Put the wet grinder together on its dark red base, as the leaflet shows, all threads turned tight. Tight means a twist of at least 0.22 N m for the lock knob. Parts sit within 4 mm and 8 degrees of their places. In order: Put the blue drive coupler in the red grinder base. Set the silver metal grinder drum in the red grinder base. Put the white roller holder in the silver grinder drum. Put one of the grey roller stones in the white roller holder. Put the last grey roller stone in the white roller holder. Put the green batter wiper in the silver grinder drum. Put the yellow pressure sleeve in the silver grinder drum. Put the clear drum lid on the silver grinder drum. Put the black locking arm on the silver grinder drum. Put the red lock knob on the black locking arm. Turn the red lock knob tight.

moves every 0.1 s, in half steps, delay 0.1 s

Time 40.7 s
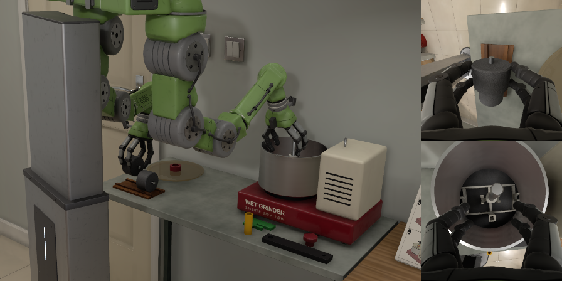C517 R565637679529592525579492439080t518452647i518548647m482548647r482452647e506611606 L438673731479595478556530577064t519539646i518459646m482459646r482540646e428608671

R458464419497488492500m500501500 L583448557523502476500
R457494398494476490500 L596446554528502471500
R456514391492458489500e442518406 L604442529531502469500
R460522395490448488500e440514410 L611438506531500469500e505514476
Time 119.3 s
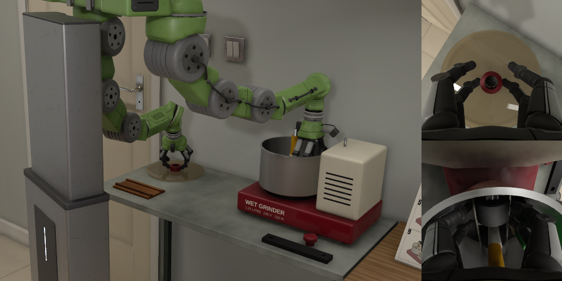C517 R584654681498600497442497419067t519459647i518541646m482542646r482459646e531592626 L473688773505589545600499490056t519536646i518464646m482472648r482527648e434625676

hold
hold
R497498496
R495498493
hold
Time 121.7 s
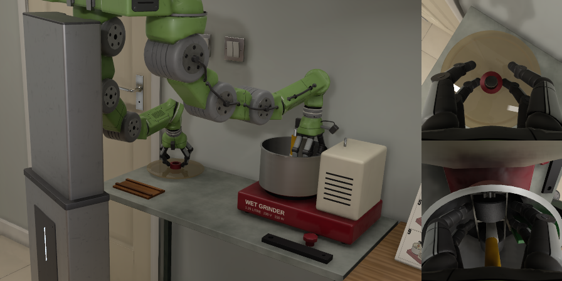C517 R583649680499600497442497419067t519459647i518541646m482542646r482458646e530592625 L473684773505589545600499490056t519536646i518464646m482472648r482527648e434625676

R499424497 L534420463500496500500
R497426496502502501500 L550414444499494502500
R494424486507512495500 L562414435499492502500
R485430468511526487500 L566416430500492500500
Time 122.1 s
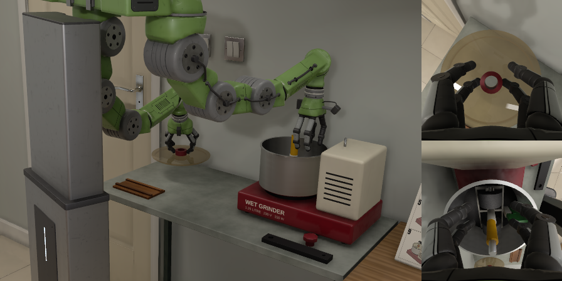C517 R583633680499600498441498419067t519459647i518541646m482542646r482458646e531585626 L480668766504589545600500492056t519536646i518464646m482472648r482527648e435622672

R474452449517548484500 L569420425
R465476436523566485500e446558433 L570422423e517484497
R461496429526576488500e443566430 L570424423500510500500e529474495
R462508432528580494500e444574432 L571426424497520501500e528470494
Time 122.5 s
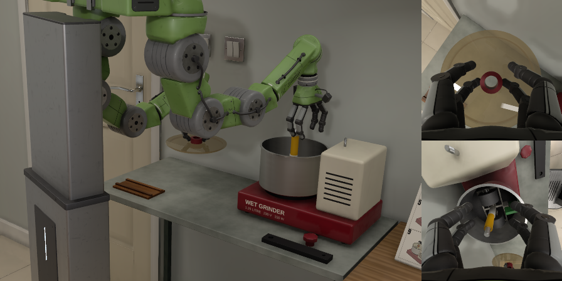C517 R578622671511599510419515444067t519459647i518541646m482542646r482458646e522594615 L494651750502589546600500496056t519536646i518464646m482472648r482527648e440618669

R463520435530582497500 L573430425497526501500e524466492
R466524434533582501500e472544466 L575432426500532500500e529470492
R468528435534580503500 L578432425500534500500
R466534434536580504500 L579434426498536499500
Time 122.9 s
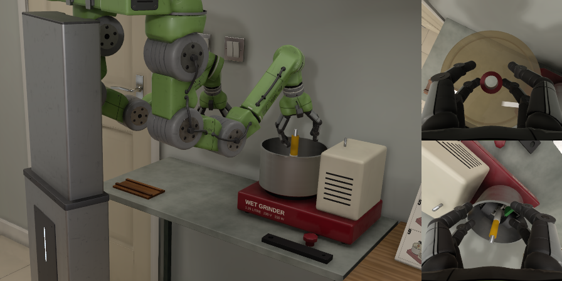C517 R571625657524595521403524505067t519459647i518541646m482542646r482458646e510610600 L511636734510589545597500477056t519536646i518464646m482472648r482527648e445611667

R468542433532580512500 L578436427498538499500
R472546435531578518500 L582440429498540499500
R477552439527578522500 L587444432498542499500
R481558444522578527500 L588448434498542499500
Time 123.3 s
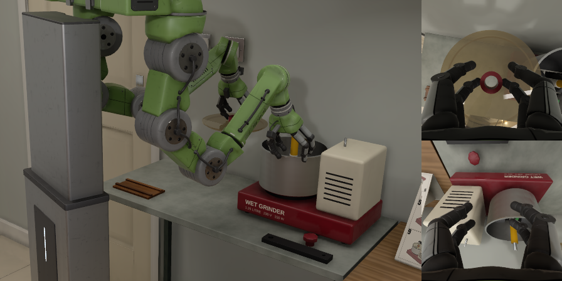C517 R565633643533590528424507564067t519459647i518541646m482542646r482458646e497624587 L529622718522589540587500451056t519536646i518464646m482472648r482527648e454604666

R487566449518578531500 L594450437499542497500
R493570456513578533500 L596456441499544497500
R496574462505578536500 L600464442501546498500
R499576466500578536500 L600472442501544498500
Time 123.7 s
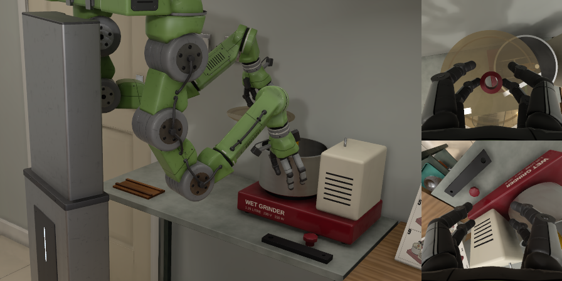C517 R562648632528593523474484595067t519459647i518541646m482542646r482458646e491630580 L550612703533589530567500425056t519536646i518464646m482472648r482527648e466596666

R501578471497580534500 L596488445499536497500
R500580473493578532500 L586506453499528497500
R499584479488564530500 L555530469499516497500
R498586486486548524500 L527548482
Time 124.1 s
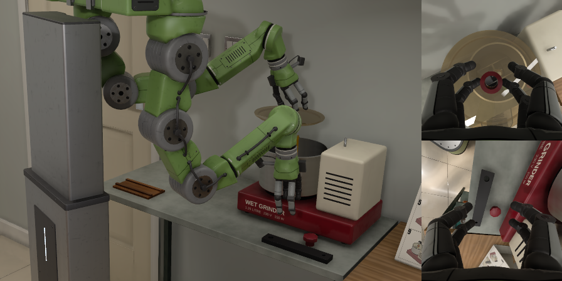C517 R562666625511599509537487592067t519459647i518541646m482542646r482458646e494632581 L572609691540589520544501410056t519536646i518464646m482472648r482527648e480589665

R497568492491528513500 L507550495
R496544498496510504500 L497540501
R496520500 L495522502
R496506500 L495508502
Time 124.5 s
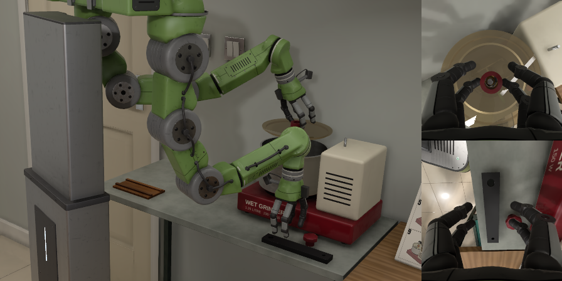C517 R562681623500600500559500581067t519459647i518541646m482542646r482458646e497633583 L576620689541589519541500409056t519536646i518464646m482472648r482527648e480593664

hold
hold
R500498500
hold
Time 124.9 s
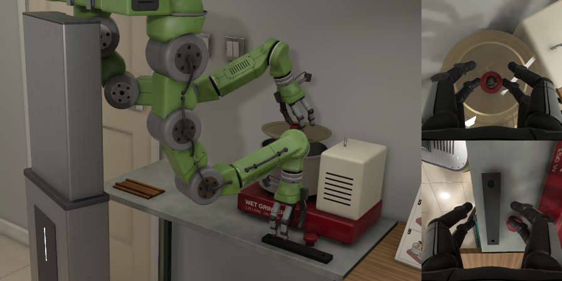C517 R562682622500600500559500581067t519459647i518541646m482542646r482458646e497633583 L576621689541589519541500409056t519536646i518464646m482472648r482527648e480594664

hold
hold
R497498501
R496498503 L495498502
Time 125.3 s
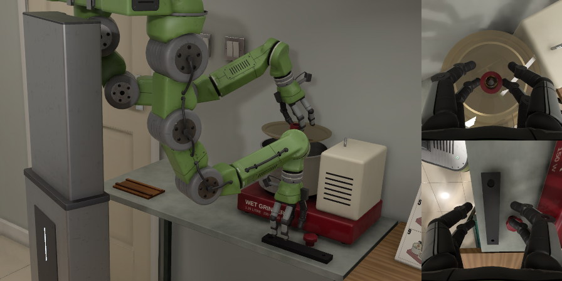C517 R562682623500600500558500581067t519459647i518541646m482542646r482458646e497633583 L576621689541589519542500409056t519536646i518464646m482472648r482527648e480594664

hold
hold
hold
L496498498
L494500499
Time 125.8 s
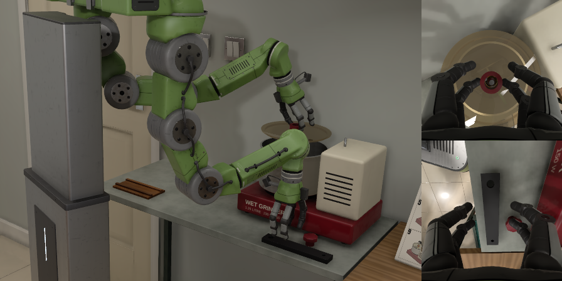C517 R562682623500600500558500581067t519459647i518541646m482542646r482458646e497633583 L576621689541589519542500409056t519536646i518464646m482472648r482527648e479594664

L494506499
L496512500
L498514499
L497512501
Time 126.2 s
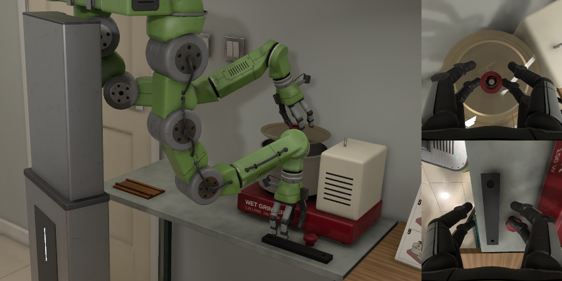C517 R562682623500600500558500581067t519459647i518541646m482542646r482458646e497633583 L576623689541589519542500409056t519536646i518464646m482472648r482527648e479595664

hold
L496500500
hold
hold
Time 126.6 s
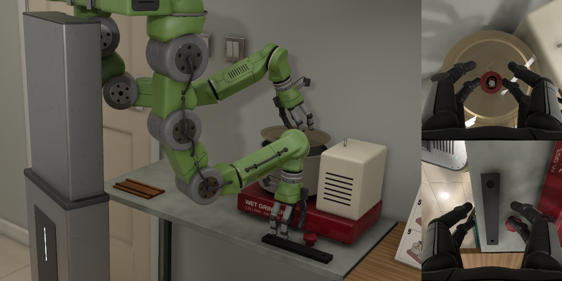C517 R562682623500600500558500581067t519459647i518541646m482542646r482458646e497633583 L576625689541589519542500409056t519536646i518464646m482472648r482527648e478596664

L498510499
L497524501497500501500
L497532501
L497532501
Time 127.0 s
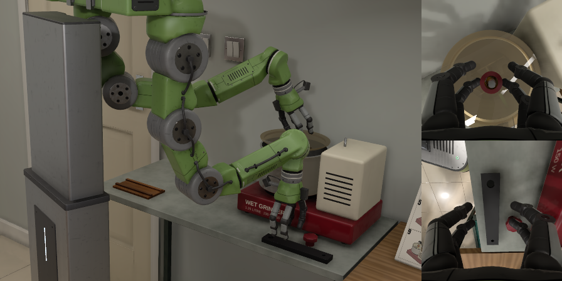C517 R562682623500600500558500581067t519459647i518541646m482542646r482458646e497633583 L576629689541589518542499409056t519536646i518464646m482472648r482527648e478597664

L496526498
L495516497
L496506498
hold
